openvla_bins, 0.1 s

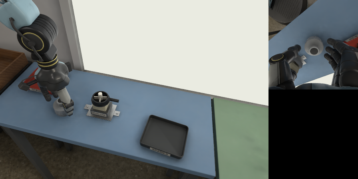R -271 45 711, -5 70 71, -66 -56 51, 85, tips 0 -55 176, 30 53 178, 0 53 178, -30 53 178. Camera 605, 5 -70 -72

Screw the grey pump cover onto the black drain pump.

128 131 131 128 128 128 115 128 131 128 128 125 128 128 125 128 128 125 128
